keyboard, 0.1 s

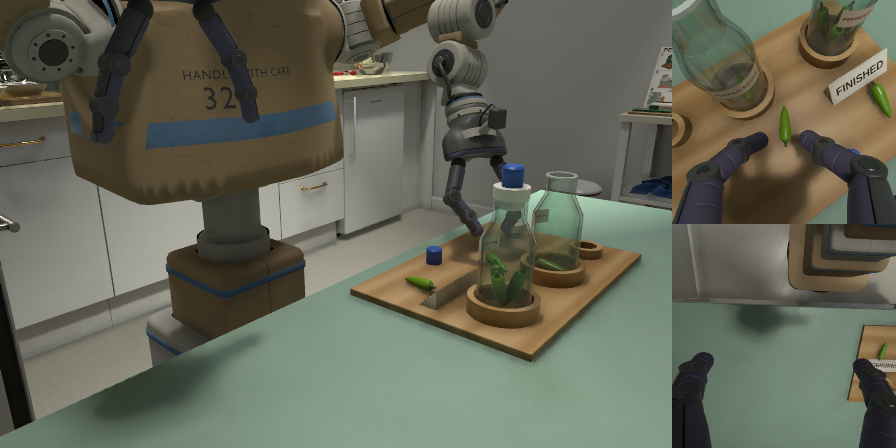R -136 57 498, 0 100 0, 69 0 73, 126, tips 0 -74 146, 0 74 147. L 208 237 722, 13 86 -49, -96 0 -27, 28, tips 0 22 146, 0 -22 147. Base. Camera 302, -1 31 95, 100 2 0

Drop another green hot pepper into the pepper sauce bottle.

L> f4 s1
